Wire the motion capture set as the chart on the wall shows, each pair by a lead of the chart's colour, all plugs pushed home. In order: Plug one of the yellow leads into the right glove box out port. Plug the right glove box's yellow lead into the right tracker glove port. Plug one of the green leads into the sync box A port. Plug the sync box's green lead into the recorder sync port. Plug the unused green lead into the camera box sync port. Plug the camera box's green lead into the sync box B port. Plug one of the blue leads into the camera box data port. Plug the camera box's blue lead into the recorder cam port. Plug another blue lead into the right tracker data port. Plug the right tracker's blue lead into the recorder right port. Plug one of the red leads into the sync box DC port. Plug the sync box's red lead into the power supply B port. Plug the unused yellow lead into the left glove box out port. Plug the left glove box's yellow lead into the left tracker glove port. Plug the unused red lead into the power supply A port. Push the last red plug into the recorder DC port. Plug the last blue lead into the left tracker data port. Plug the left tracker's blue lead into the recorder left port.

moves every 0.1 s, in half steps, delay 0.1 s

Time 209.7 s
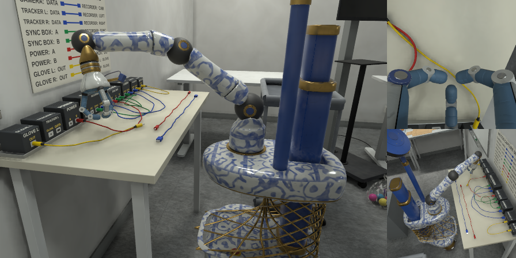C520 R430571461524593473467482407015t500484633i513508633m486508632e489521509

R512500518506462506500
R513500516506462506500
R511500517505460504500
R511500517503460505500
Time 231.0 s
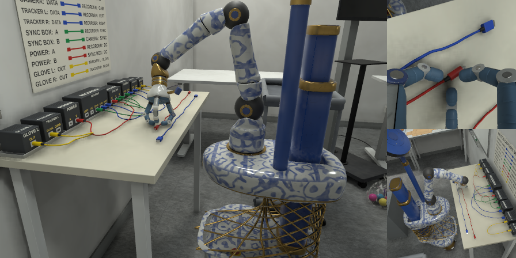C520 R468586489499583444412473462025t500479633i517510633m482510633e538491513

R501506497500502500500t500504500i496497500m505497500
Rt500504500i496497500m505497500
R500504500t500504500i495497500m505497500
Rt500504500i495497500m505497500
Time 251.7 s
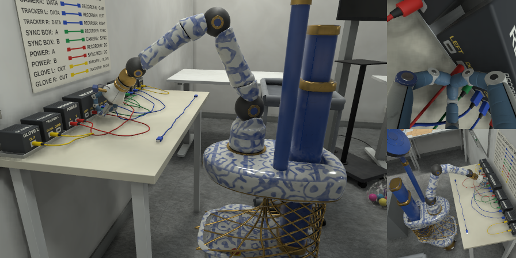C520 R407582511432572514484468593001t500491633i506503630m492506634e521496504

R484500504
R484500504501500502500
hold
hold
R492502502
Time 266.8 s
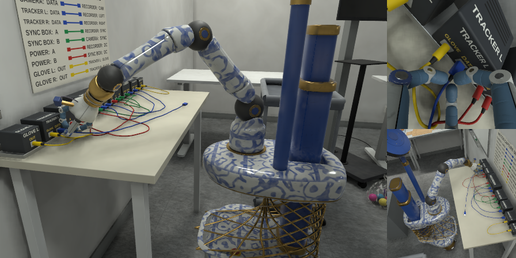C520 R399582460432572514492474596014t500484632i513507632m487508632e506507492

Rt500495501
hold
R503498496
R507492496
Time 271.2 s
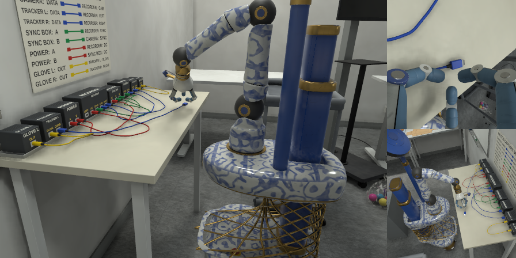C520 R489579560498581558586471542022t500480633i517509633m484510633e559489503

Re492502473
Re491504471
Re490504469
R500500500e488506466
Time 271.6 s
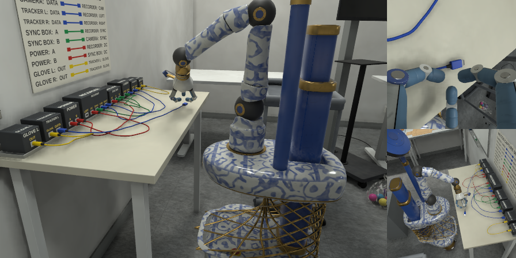C520 R489579560498581558586472542022t500480633i517509633m484510633e558489498

Re485508460
Re482510455
R499500498499500498500e479512450
Re475516445
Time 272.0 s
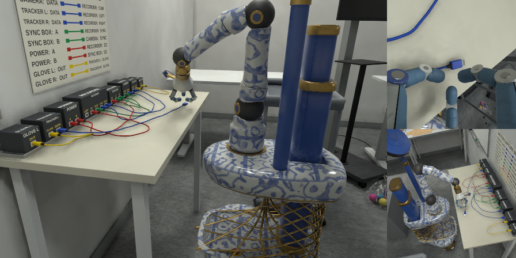C520 R489579560498581558586472542022t500480633i517509633m484510633e555491490

R502500499e473520442
R502500499e472522440
Re468526442
R500502500e466530441
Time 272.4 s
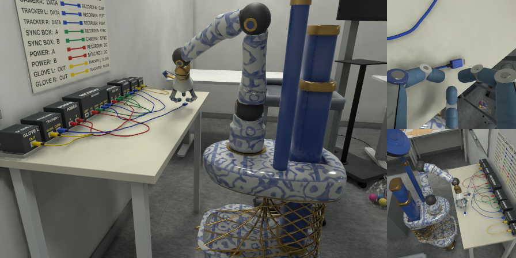C520 R489579560499581558586471542022t500480633i517509633m484510633e549494478

Re465532444
Re464534447
R498500501498506501500e462532459
R498504505500516500500
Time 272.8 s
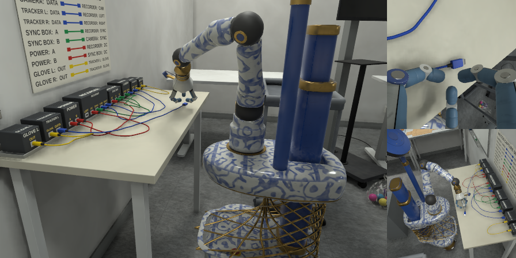C520 R489579560499581558586471542022t500480633i517509633m484510633e542501466

R499506510500526500500
R499508510500532500500
R499508510500534500500
R498508513500534500500
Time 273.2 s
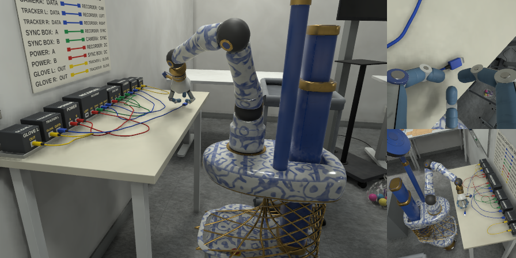C520 R489581562510581557593471524022t500480633i517509633m484510633e532506463

R498508513500534500500
R500510512500534500500
R500512512500534500500
R499514514500534500500
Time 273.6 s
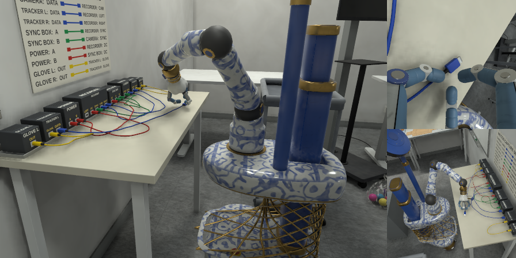C520 R489583564526581552596471498022t500480633i517509633m484510633e516512465

R500516512500528500500
R502520508500516500500
R503516505
hold
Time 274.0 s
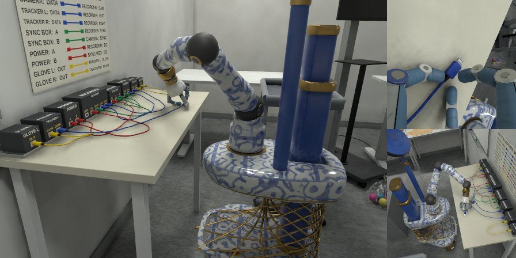C520 R490586566533581548594471485022t500481632i517509633m484510633e509516468

R501504502500500500500
hold
Rt500499501
Rt500504501i495497500m504497500
R501504502
R503506501t500504501m504497500
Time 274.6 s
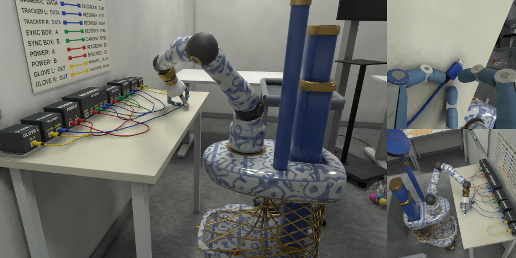C520 R490586566532581549595472485021t500482632i516509633m484510633e509516468

R503506501t500504501i495497500m504497500
R503506501t500504501i495497500m504497500
R503508501t500504500m504497500
Rt500505500i495497500m504497500
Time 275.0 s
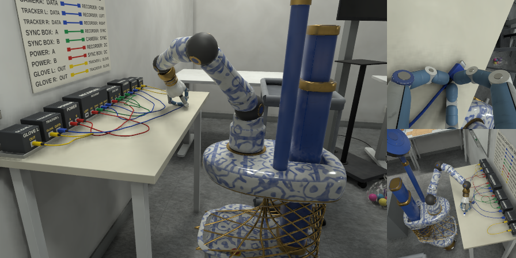C520 R489587566532581548595472485008t500488633i510506633m490507633e509516468

Rt500502500i499500499m500499499
Rt500502498i495498497m503497497
Rt500503497i494497496m504496496
R503502501i493496496m505496496
R503496501t500504497m506496495
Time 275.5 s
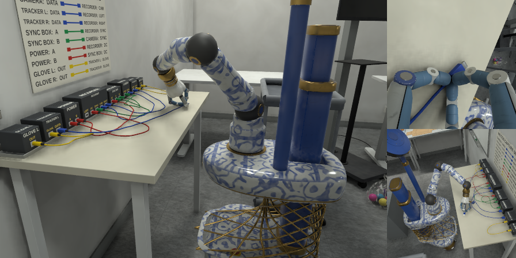C520 R490587566532581548595472485004t500490633i509505632m491506633e509516468

R503486501m506495495
R500476500t500506497i495497497m507495495
R500470500t500505497i497498498m506495495
R500464500
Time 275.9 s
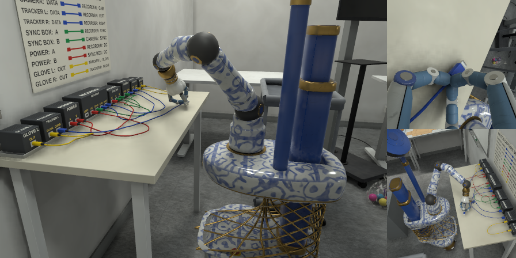C520 R490584566532581548595471485001t500490633i505503630m492506633e510515468

R500468500i496498498m507495495
hold
hold
hold
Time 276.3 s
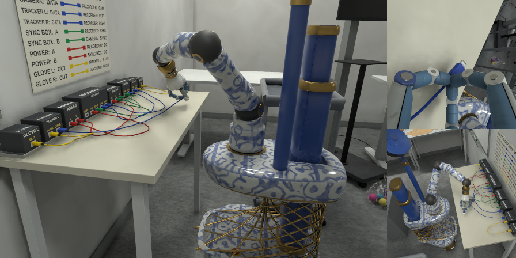C520 R490579566533581548595471485001t500490633i505503631m492506633e511514468

R490488490500492500500
R477476478500484500500e532486487
R466464466502474499500
R460456460502466499500
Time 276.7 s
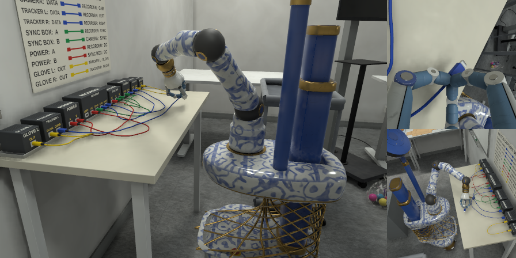C520 R487576563529581551595471492001t500490633i505503631m492506633e514513466

R454456454502462499500
R455462456500464500500t500506496i495497497
R454470454500464500500
R454478454503462501500
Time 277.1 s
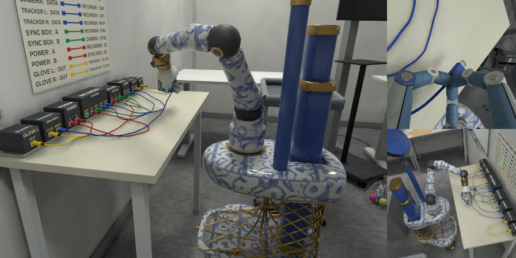C520 R477567554514580558594471517001t500490633i505503631m492506633e525510462

R456484453503462501500
R456488453500462500500
R454490454500462500500
R454492454501462502500i494497496m508494493
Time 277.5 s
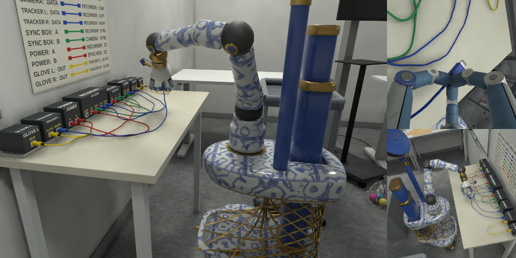C520 R466564543496580561584470545001t500490633i505503631m492506633e536507460

R457494455501462502500i495497497m508494494
R457498455501462502500m507495494
R457500455501462502500
R456500453501462502500
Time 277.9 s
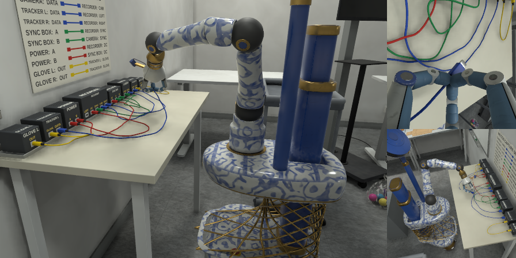C520 R457563535481579559572470563001t500490633i505503631m492506633e541505460

R457500455501462502500m508494494
R454502454501460502500m507495494
R456504453500462500500m508494494e516476533
R455506456498462501500t500507496i494497496m509494493e510476535
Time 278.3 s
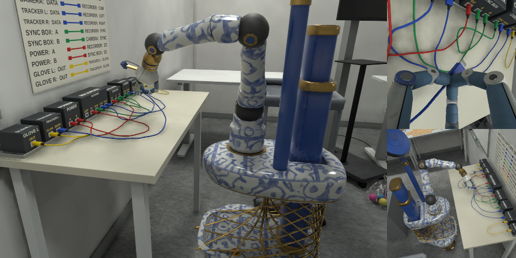C520 R447563523463578551549470582001t500490633i505503631m492506633e546501465

R455508456499462503500t500508495i493496495m510493492e505478534
R454510454499462503500e500482534
R453514455499460503500e493482538
R451518456499460503500e485484540
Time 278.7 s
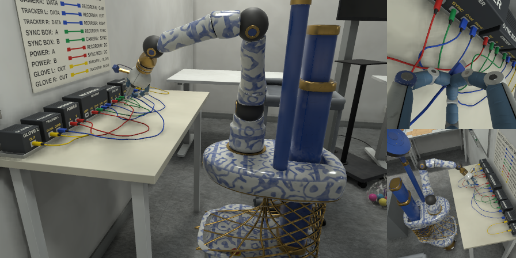C520 R437565513450577539526470592001t500491633i505503631m492506633e545497472

R448524455499460503500e476486540
R446532456498462501500e467490539
R446540459498462501500e459494538
R449542462499464503500e456498536
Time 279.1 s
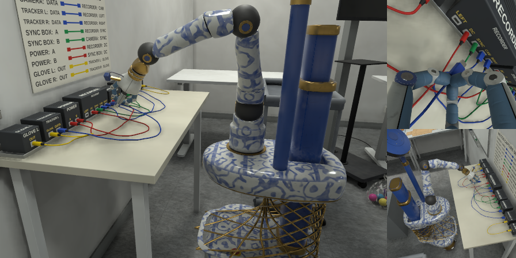C520 R425571503440577524500470595001t500491633i505503631m492506633e538496479

R458538468499470503500
R470528478498478501500
R485514490
R496504497
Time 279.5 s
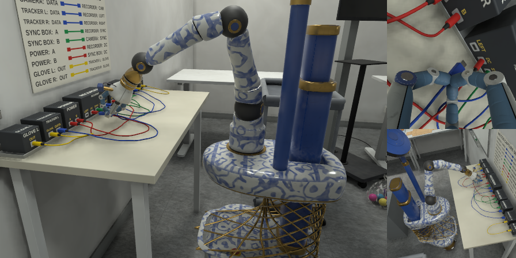C520 R419577498437576515486470594001t500491633i505503631m492506634e533496482

Rt500507495i494496496m509494493
R500500500498500501500t500506496i495497497m507494494
hold
hold
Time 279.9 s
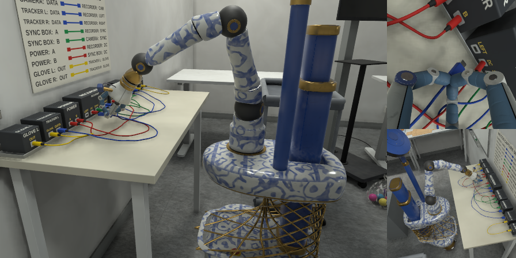C520 R419577498436576514486471595001t500491633i505503631m492506634e532496483

R488504507498500501500
R474506510497500504500
R466508512497500504500
R467506511497500504500
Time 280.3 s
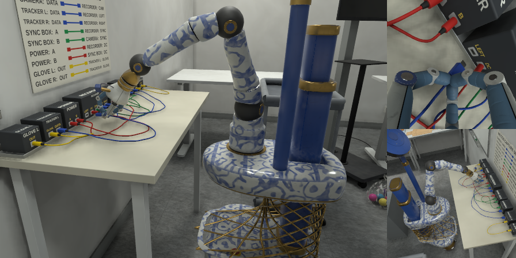C520 R415578499435575513486471595001t500491633i505503631m492506634e530497483

R470506512497500504500
R476506511497500504500
R481506508
R487506505
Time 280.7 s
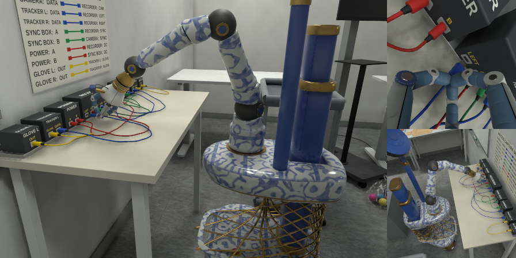C520 R409579501434574512487473595001t500491633i505503631m492506634e524499485

R490504503
R491502505
R490500503e492506493
R489500501t500507495i494497496m509494493e492506490
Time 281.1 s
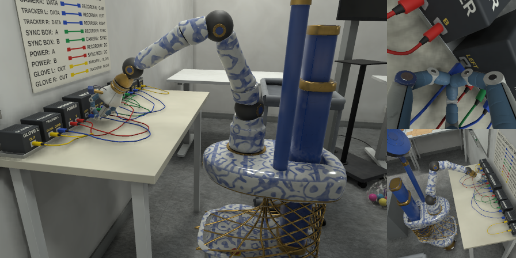C520 R407580502434574512487473595001t500490633i505502631m492505634e522499485

R488498502499500503500t500508495e493506492
R486498503500500504500i493496495m511494492
R483498502501500506500
R480500502501500506500
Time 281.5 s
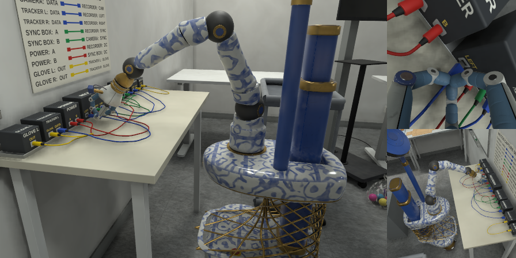C520 R407579502433573512487472595001t500490633i505503630m491505633e522500483

R479502503
R475502505502500504500
R473502505
R472502504
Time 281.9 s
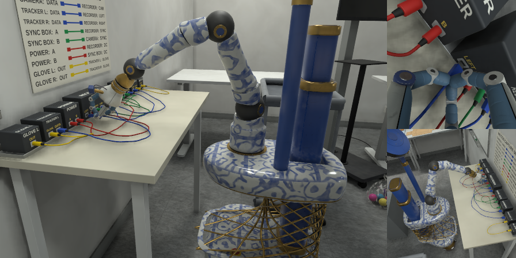C520 R407579502431571512488472595001t500490632i504503630m491505633e522500484

R472504504
hold
R479506503
R485506501
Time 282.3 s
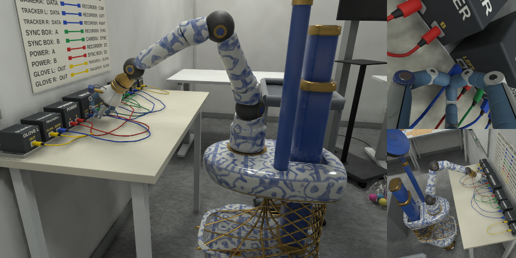C520 R407579502431571512487472595001t500490632i504503629m491505632e521500484

R489506501
R494504501
R494504501
hold
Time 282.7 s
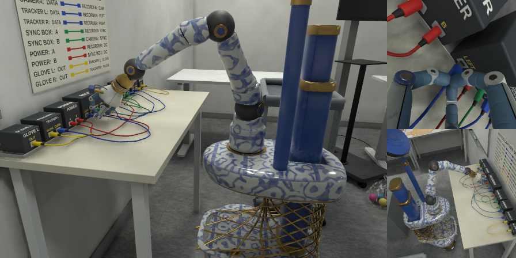C520 R407579502430571512488471595001t500490632i504503630m491506633e522500483

hold
R506502499
R522502495
R540496490499500498500i494496496m509494493
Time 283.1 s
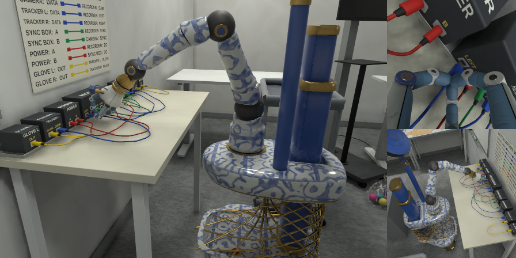C520 R408579502430571513488471595001t500491633i505503631m492506634e523499483

R549488485499500494500t500506496i495497497m508494494
R544488485
R532488487500502496500t500507495i494496496m509494493
R517494493t500508495i493496495m510493492
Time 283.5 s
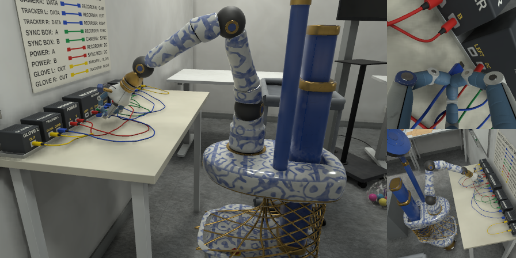C520 R417578499432573512487472595001t500491633i505503631m492506634e531497482

Rt500507495i494496495m509494492
Rt500506496i495497497m508494494
hold
R498500501
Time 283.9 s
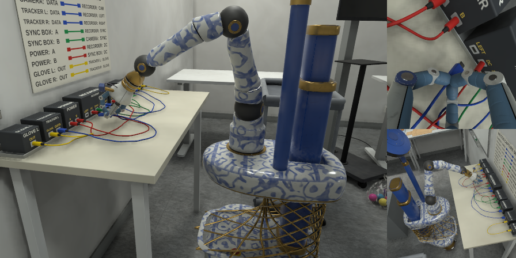C520 R418577498433573512487472595001t500491633i505503631m492506634e533496481

R489502504498496505500
R477506508498494513500
R470508512497494515500
R469508510497494515500t500507495i494496495m509493492
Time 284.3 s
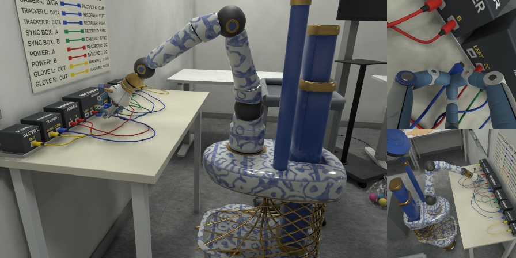C520 R414578499428569510487472595001t500491634i505503631m492506634e530496485

R471506509498496513500t500508494i493496494m510493491
R477504508499496510500i492495494m511493491
R483504507t500507495i494496495m509493492
R488504507i495497496m508494493
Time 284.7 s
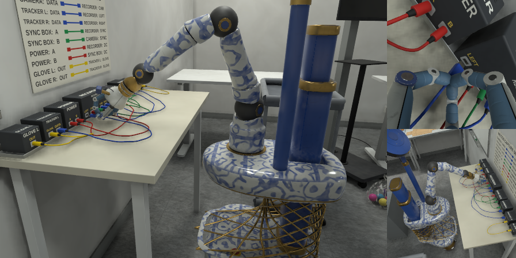C520 R409579501423564508486472595001t500491633i505503631m492506634e526496490

R490504503t500506496i495497497
R490504503
R490500503498500501500
R491498500
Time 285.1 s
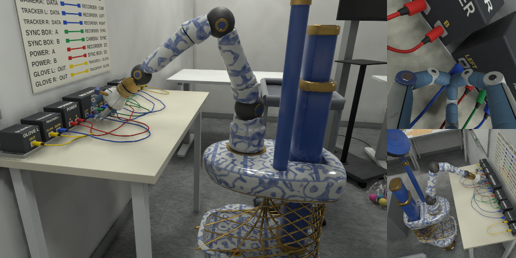C520 R407580502423564507486472595001t500490634i505503631m491505634e523497492

Rt500508495i494496496m510494493
R492500502t500508494i493496495m511493492
Rt500509494
hold
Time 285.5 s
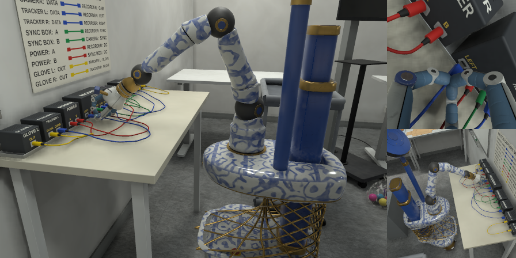C520 R407580502423564507486473595001t500490633i505503631m491505634e523497493

hold
R500500500
R511500499
R527498495
R540492490t500507496i495497497m508495494
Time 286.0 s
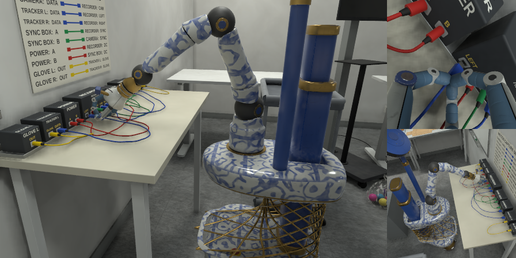C520 R409580502423563507486473595001t500491634i505503631m492506634e524496493

R540488485
R535486485t500507495i494497496m509494493
R527488487t500508494i493496495m510493492
R520492491t500507495i494496496m509494493
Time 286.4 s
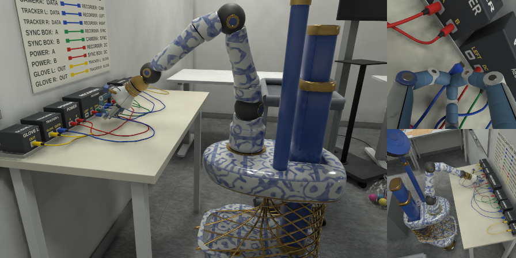C520 R417577499423563507486473595001t500491634i505503632m492506634e532494491

R509496495
hold
hold
hold
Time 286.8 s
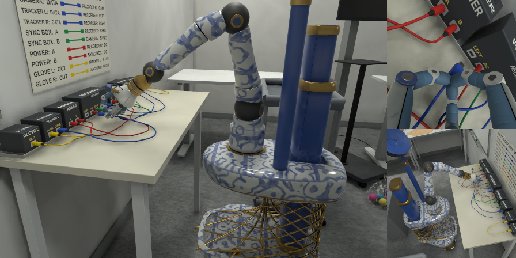C520 R418577498423563507486473595001t500491634i505503632m492506634e535493489

R487502505502502499500
R474504510503502496500
R466506512503502496500
R466504512503502496500
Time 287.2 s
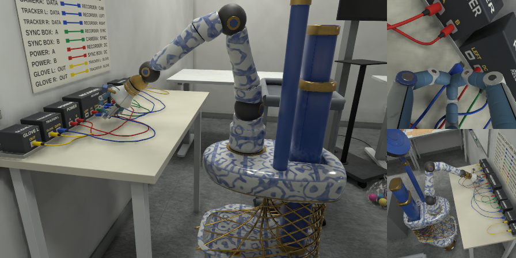C520 R415578499424565508487472595001t500491634i505503632m492506634e532495488

R471504509
R477504508502502499500
R484504509
R485504506
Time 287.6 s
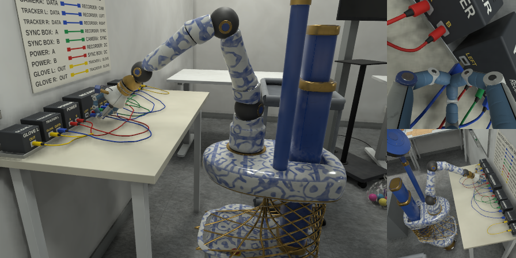C520 R409579501425566510488471595001t500491634i505503632m492506634e526497486

R488504507
R491504505
R493500504
R492500502
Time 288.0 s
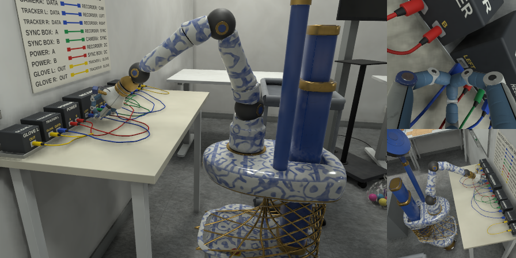C520 R407579502425566510488471595001t500491634i505503632m492506634e523498487

R492500502t500508494i493496494m510493491
Rt500509494i492495494m511493491
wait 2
R492498502
R490498503
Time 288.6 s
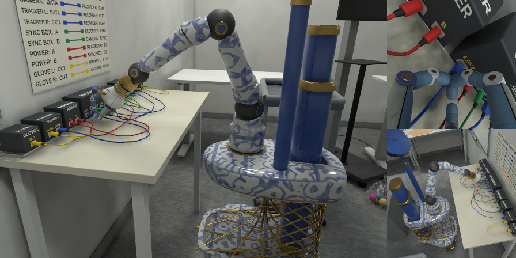C520 R407579502425566510488471595001t500491634i505503631m492506634e523498487

R488498502
R486498503
R486500503
R486500503
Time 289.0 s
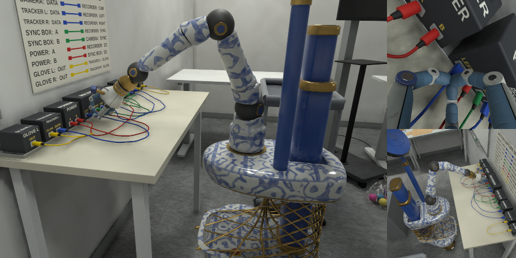C520 R406579502425566510488471595001t500491634i505503631m492506634e522499487

R486500503
R486500503
R486500503
hold
R492500502
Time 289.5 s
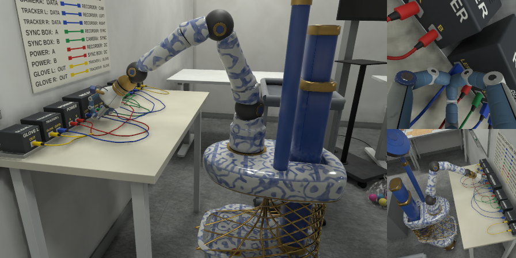C520 R405579502425566510487471595001t500490633i504503631m491505634e522499487

R496500502
R503500501
R506500499
R506500499
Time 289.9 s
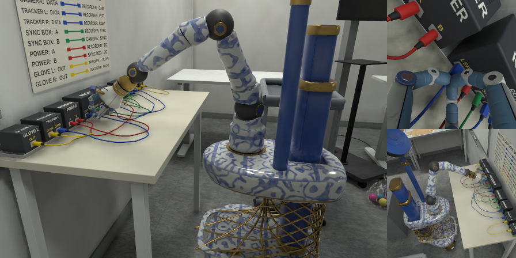C520 R405579502425565510488471595001t500491634i505503632m492506634e522499487

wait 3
Rt500501496i499499497m504496494
Rt500487499i513507501m490504498
Rt500477500i520511502m482509499
Ri522513503m480511501
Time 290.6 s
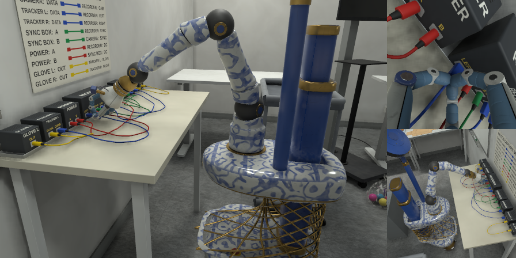C520 R406579502425565510488471595003t500489632i506503631m492506632e523498487

Rt500486501m480511502
Rt500495500m484509501
R501500502m488507500
hold
